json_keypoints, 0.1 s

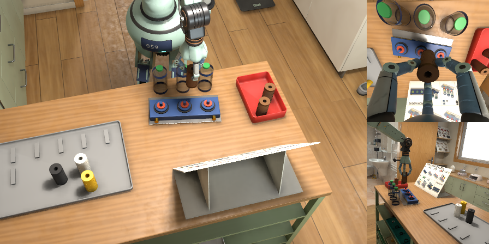R 442 195 204, 1 -1 -100, 19 98 0, 34, tips 0 -25 146, 22 12 146, -22 12 146. Base. Camera 1392 249 1276, -56 -5 -83, -10 99 1
{"arm": {"points": [440.2, 196.3, 324.0, 436.3, 168.8, 204.2, 446.7, 222.0, 203.9], "thumb": [0.0, -24.8, 145.6], "index": [22.3, 12.2, 145.7], "middle": [-21.9, 12.2, 145.8]}, "base": [0.0, 0.0, 0.000]}

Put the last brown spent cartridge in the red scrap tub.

{"arm": {"points": [415.4, 255.2, 325.9, 414.0, 235.4, 205.9, 418.5, 274.8, 205.9], "thumb": [0.0, -3.1, 134.8], "index": [-6.3, -2.1, 128.7], "middle": [6.0, -4.7, 127.9]}}
